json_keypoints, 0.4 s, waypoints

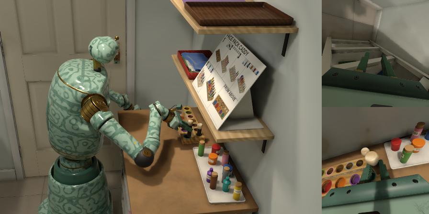R 605 -166 880, 84 -3 -54, -5 -100 -2, 21. L 410 333 622, 56 0 -83, 83 0 56, 35. Base. Camera 154 -1751 1896, 16 86 -48, 99 -16 4
{"right": {"points": [504.6, -162.3, 945.7, 606.2, -145.5, 880.8, 604.2, -186.3, 880.0]}, "left": {"points": [342.5, 332.3, 721.4, 432.9, 332.9, 637.9, 387.5, 332.9, 606.9]}, "base": [0.0, 0.0, 0.000]}

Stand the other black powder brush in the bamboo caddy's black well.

{"right": {"points": [529.7, -100.1, 944.7, 631.2, -85.1, 879.8, 629.4, -121.2, 878.8]}, "left": {"points": [342.3, 332.4, 721.5, 432.8, 332.9, 638.0, 387.4, 332.9, 606.9]}, "base": [0.0, 0.1, 0.000]}
